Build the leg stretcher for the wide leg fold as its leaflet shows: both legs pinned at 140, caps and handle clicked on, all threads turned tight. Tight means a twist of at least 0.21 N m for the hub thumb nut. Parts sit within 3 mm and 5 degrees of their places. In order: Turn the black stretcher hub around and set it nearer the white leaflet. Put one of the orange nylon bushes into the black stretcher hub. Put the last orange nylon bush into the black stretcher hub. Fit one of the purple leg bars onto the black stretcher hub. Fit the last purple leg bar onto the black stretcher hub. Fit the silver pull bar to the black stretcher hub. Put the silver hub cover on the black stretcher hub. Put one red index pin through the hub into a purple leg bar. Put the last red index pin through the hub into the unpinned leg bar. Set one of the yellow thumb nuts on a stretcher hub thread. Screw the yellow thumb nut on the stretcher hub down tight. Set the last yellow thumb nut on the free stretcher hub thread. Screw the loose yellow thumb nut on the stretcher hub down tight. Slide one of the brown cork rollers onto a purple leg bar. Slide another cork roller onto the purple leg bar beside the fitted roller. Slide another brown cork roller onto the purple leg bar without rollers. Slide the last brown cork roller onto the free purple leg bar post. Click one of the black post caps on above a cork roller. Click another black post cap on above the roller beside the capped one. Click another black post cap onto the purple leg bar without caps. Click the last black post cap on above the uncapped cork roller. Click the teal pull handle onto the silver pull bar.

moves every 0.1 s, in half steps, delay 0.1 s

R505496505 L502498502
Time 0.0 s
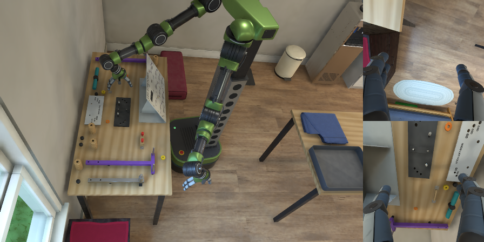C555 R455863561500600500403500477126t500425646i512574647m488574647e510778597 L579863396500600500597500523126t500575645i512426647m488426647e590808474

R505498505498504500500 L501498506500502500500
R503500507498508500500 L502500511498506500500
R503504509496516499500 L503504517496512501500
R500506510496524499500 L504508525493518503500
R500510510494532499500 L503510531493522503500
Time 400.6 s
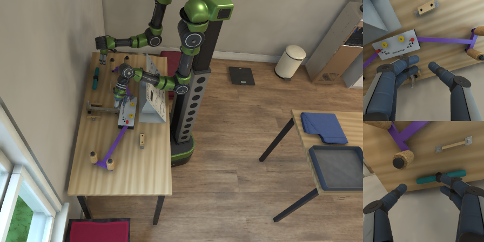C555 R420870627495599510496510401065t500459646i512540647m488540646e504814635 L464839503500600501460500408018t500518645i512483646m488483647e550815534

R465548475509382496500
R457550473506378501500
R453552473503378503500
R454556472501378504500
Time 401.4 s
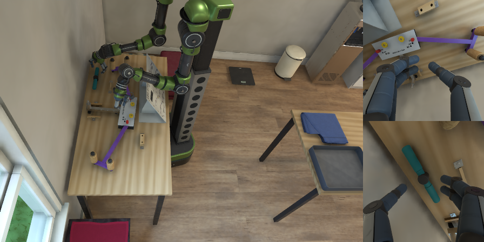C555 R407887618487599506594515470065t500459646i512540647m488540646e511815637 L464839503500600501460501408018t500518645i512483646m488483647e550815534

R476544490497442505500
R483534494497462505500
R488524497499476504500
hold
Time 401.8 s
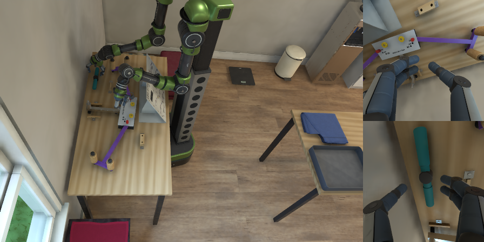C555 R403894616483599500599517501065t500459646i512540647m488540646e510814637 L464839503500600501460500408018t500518645i512483646m488483647e550815534

R500504500500494502500
hold
hold
R502500500
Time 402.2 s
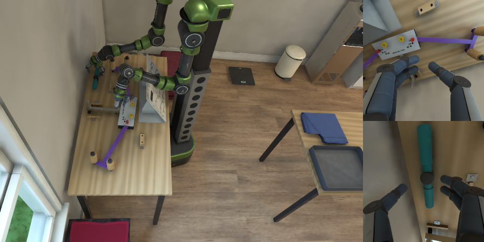C555 R403895616482598499598518505065t500459646i512540647m488540646e509814637 L464839503500600501460500408018t500518645i512483646m488483647e550815534

hold
hold
R502514500t500505500i500495500m500495500
R504532499500500498500
R504546499t500505500i500495500m500495500
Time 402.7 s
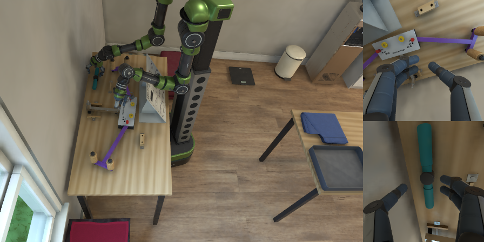C555 R403896616482598499598518505061t500461646i512539647m488539646e509814637 L464839503500600501460500408018t500518645i512483646m488483647e550815534

R502552499t500505500i500495500m500495500
R502544500t500505500i500495500m500495500
R502534500t500505500i500495500m500495500
Rt500505500i500495500m500495500
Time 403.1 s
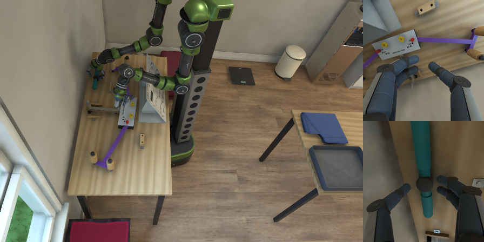C555 R403904616483599499598517505049t500467646i512533647m488533647e506814636 L464839503500600501460500408018t500518645i512483646m488483647e550815534

R502508500t500505500i500495500m500495500
Rt500505500i500495500m500495500
Rt500505500i500495500m500495500
Rt500505500i500495500m500495500
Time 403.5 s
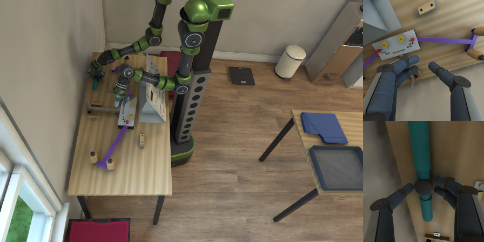C555 R403906616483599499598517505038t500472646i512527647m488527647e504814636 L464839503500600501460500408018t500518645i512483646m488483647e550815534

Rt500505500i500495500m500495500
Rt500501500i500495500m500495500
Rt500502500i500499500m500499500
Rt500514495i500490497m500491497
Rt500527488i500481493m500482493
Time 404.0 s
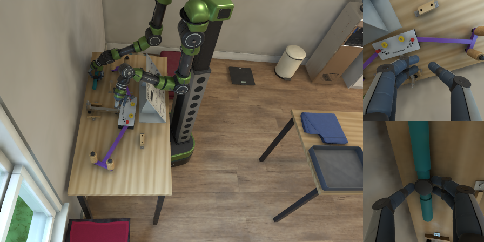C555 R403906616483599499598517505032t500475646i512523647m488523647e504814636 L464839503500600501460500408018t500518645i512483646m488483647e550815534

Rt500534482i500473489m500474489
hold
R502496500t500531485i500472488m500474489
R502488500t500525489i500475490m500478491
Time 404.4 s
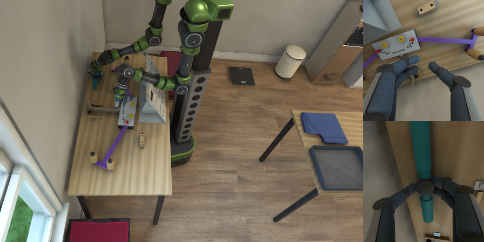C555 R403906616483599499598517505026t500480644i512523647m488522646e504814636 L464839503500600501460500408018t500518645i512483646m488483647e550815534

R502470499t500520492i500479492m500481493
R503448497
R505424487t500521492
R508400469t500523491i500477492m500480493
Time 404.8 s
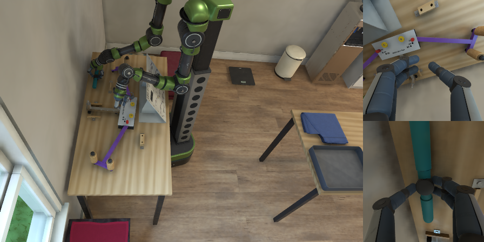C555 R403902616483599499598517505027t500479644i512524647m488522646e506814636 L464839503500600501460500408018t500518645i512483646m488483647e550815534

R510386437t500526489i500475490m500477491
R515386403500502500500t500529486i500472488m500475489
R519400371t500530485i500471487m500474489
R522418349499504498500
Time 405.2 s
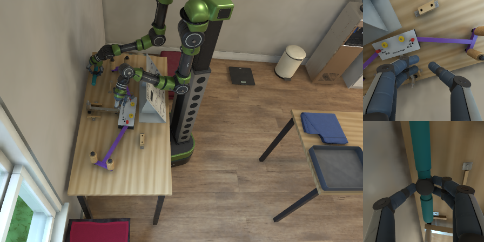C555 R404886608483599500598517505027t500479644i512523647m488522646e511815637 L464839503500600501460500408018t500518645i512483646m488483647e550815534

R523436337499504498500
R525452329499504498500
R526462325499504498500
R526470325499504498500
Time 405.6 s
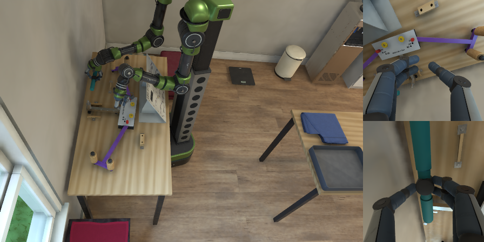C555 R408875583484599500599516502026t500479644i512523647m488522646e505814632 L464839503500600501460500408018t500518645i512483646m488483647e550815534

R524476333499504498500
R523484347
R520492373500502498500
R517500401
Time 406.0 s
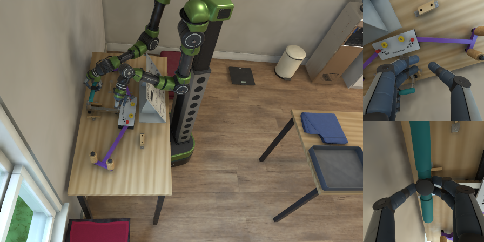C555 R411872557485599500599515500026t500479644i512523647m488522646e497811619 L464839503500600501460500408018t500518645i512483646m488483647e550815534

R513508433
R509512459498502500500
R505510481
R502506492
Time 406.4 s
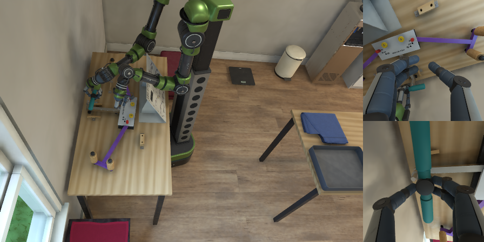C555 R414873543486599501599514500026t500479644i512523647m488522646e492807610 L464839503500600501460501408018t500518645i512483646m488483647e550815534

Rt500529486m500474489
hold
hold
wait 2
R501498504
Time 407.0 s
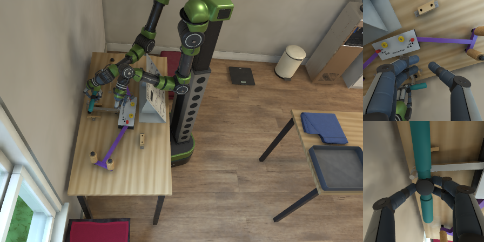C555 R414874542486599500599514499026t500479644i512523647m488522646e492807609 L464839503500600501460501408018t500518645i512483646m488483647e550815534

hold
R501498504
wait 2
R479498503501500496500
R458498504504500493500
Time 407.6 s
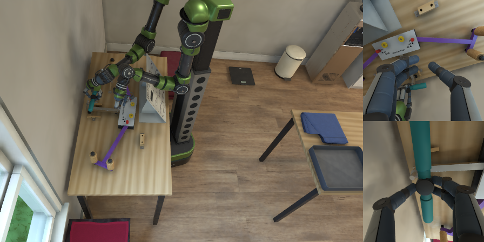C555 R413874542486599500599514499026t500479644i512523647m488522646e492807609 L464839503500600501460501408018t500518645i512483646m488483647e550815534

R443496504504500491500
R446498503504500493500
R463508501
R481518501
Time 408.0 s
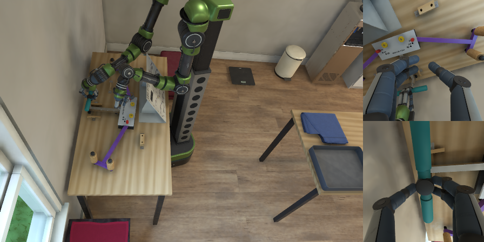C555 R406874542490599502599510499026t500479644i512523647m488522646e486804605 L464839503500600501460501408018t500518645i512483646m488483647e550815534

R495520503500500498500t500528487i500470486
R501518502
R501512502500500500500
R501512502
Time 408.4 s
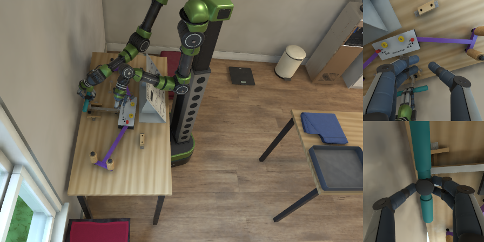C555 R404877542491600503600509499026t500479644i512523647m488522646e483802603 L464839503500600501460501408018t500518645i512483646m488483647e550815534

R501516502
R501520502
R501524502
R501524502
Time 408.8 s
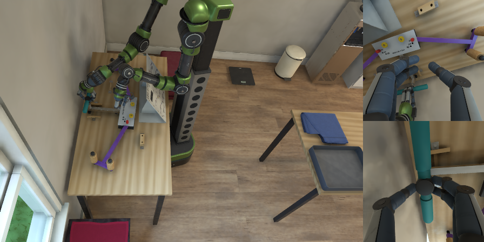C555 R404880542491600503600509499026t500479644i512523647m488522646e482801602 L464839503500600501460501408018t500518645i512483646m488483647e550815534

R501522502
R502516500
R501510502
hold
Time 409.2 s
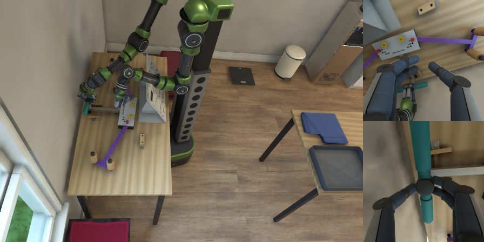C555 R404884542491600503600509499026t500479644i512523647m488522646e481800601 L464839503500600501460501408018t500518645i512483646m488483647e550815534

R501500502
hold
hold
R501500502
R501506502
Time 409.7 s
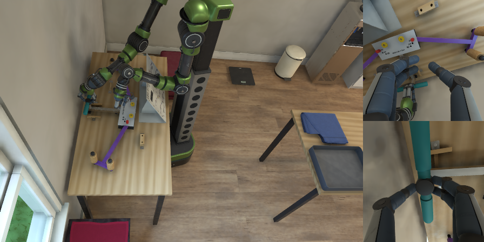C555 R404884542491600503600509499026t500479644i512523647m488522646e481800601 L464839503500600501460501408018t500518645i512483646m488483647e550815534

R501512502
R501516502
R503520503
R503524503
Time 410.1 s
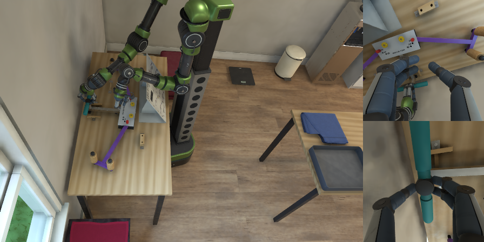C555 R404885542491600503600509499026t500479644i512523646m488522646e480799600 L464839503499600501460500408018t500518645i512483646m488483647e550815534

R503530503
R503534505t500531485i500473490m500475491
R501536504
R500536506
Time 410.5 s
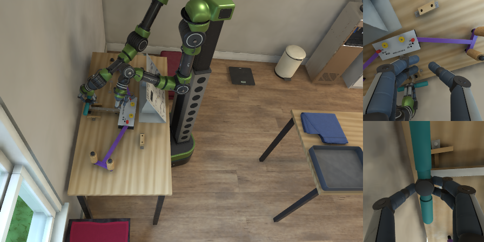C555 R404886542490600503600510500025t500479644i512523645m488521645e479798599 L464839503499600501460500408018t500518645i512483646m488483647e550814534

R502536507
R502536507
R502536507
hold
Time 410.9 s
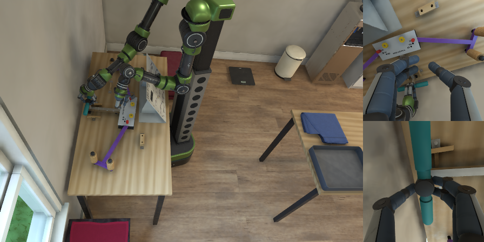C555 R404887542491600502600509500025t500480643i512524645m488520645e478797598 L465839503499600501460500408018t500518645i512483646m488483647e550815534

hold
hold
R502524509
R504516509
R504510509
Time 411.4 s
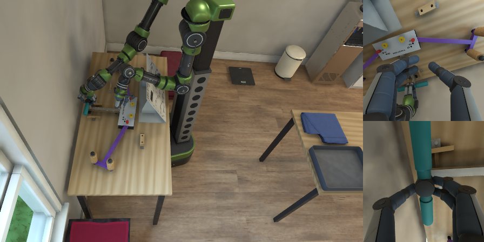C555 R404887542491600502600509500025t500480643i512524645m488520645e478797598 L465839503499600501460500408018t500518645i512483646m488483647e550815534

R504502509
R504498507
R502494507
hold
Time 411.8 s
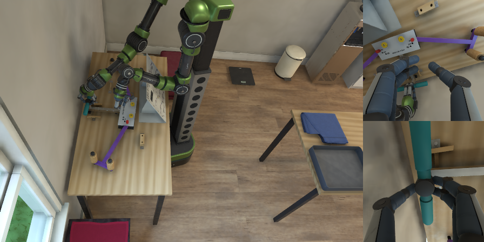C555 R404887542491600503600509500025t500480643i512524646m488520645e479799599 L464839503500600501460501408018t500518645i512483646m488483647e550815534

hold
R502496507
hold
hold
R502496507t500524489i500479493m500482493 Lt500504500i500495500m500496500
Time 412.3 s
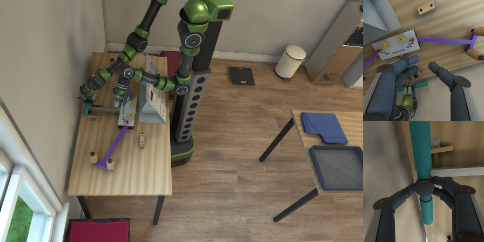C555 R404887542491600503600509500025t500480644i512524646m488520646e480799600 L464839503500600501460501408018t500518645i512483646m488483647e550815534

Rt500508497i500493498m500494498 Lt500512500i500487500m500487500
R502494507t500499500i500501500m500501500 Lt500520500i500479500m500480500
R502492507t500498500i500502500m500502500 Lt500522500i500478500m500478500
R502486507t500497500i500503500m500503500
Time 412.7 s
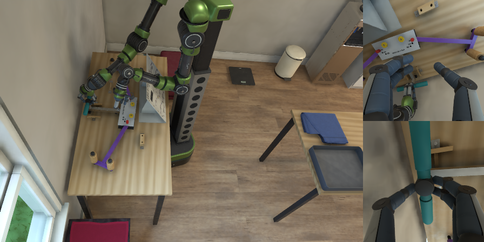C555 R404886542491600503600509500029t500478644i512525646m488521646e480799600 L464839503500600501460501408047t500533646i512469647m488469647e550815534

R502480507t500497500i500504500m500504500
R503464505t500487501i500511500m500514500
R501446504t500481501i500516500m500523500
R502418500i500513500m500517500
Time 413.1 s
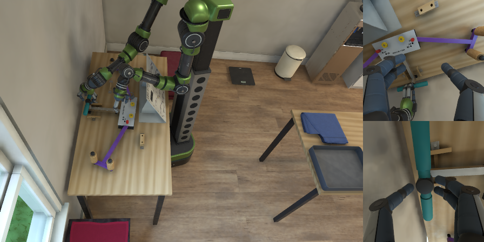C555 R404883543491600503600509499045t500469645i512532646m488531646e481800601 L464839503500600501460501408069t500544646i512457647m488458647e550815534

R502398500m500508500
R504388501
R504388501
R503404503
